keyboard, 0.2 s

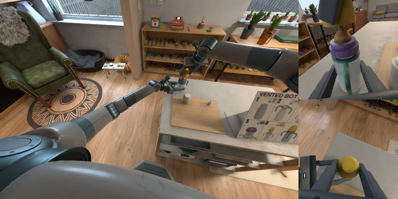R 258 439 600, -4 88 47, 100 0 9, 56. L 260 570 602, 87 34 35, 38 0 -93, 59. Base. Camera 624, 0 78 63, 100 0 0

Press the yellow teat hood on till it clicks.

R> f10 x10 L> x10
